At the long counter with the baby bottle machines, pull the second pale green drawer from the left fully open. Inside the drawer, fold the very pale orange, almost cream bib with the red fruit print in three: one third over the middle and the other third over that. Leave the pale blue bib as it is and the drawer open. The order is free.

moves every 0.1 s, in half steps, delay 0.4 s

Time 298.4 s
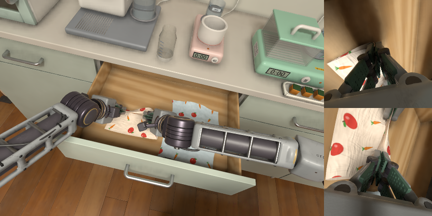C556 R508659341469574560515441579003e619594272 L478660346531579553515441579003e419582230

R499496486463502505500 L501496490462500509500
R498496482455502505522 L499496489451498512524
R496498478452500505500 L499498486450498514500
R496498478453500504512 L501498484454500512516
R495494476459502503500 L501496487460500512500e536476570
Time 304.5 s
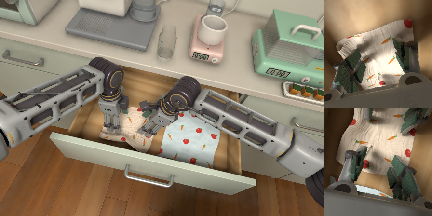C556 R507656335460591508518500598056e612597270 L480660336507600496519503598064e429574254

R502522513 L507514495501500501508
R501512501501500501500 L503508497
L500506494500500500515
L498504496500500500500
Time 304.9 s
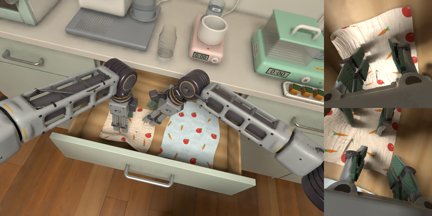C556 R510659345454589508518501598056e607599268 L485663336501600495519505598056e431574258

L497504497500500500508
L498506496500500500500
L498504496500500500509
L497506494500500500500
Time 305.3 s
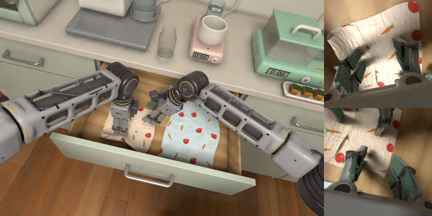C556 R510661346454588508518501598056e606599268 L485664335501600496518503598072e431574258

L497504497
hold
hold
L497504494497500500506
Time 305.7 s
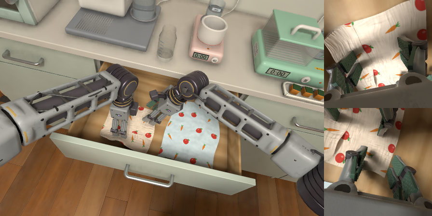C556 R510661346454588508518501598056e606599268 L485665335501600497519502598089e431574257

R503502500 L497506492500500500500
L498498490503500500500
L498490485504500498494
R503502497 L496482478504500496500
